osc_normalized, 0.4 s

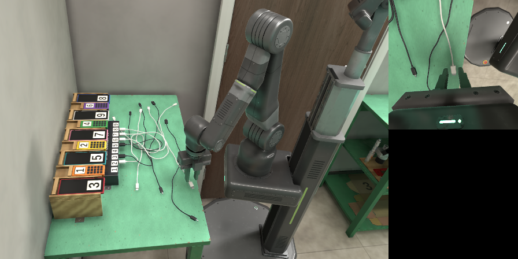R 311 157 39, 0 0 -100, -91 -41 0, 24. Camera 335 990 895, -1 -79 -61, -99 -7 11

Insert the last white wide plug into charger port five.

[-0.012, 0.020, -0.075, 0.013, -0.002, 0.028, 0.56]
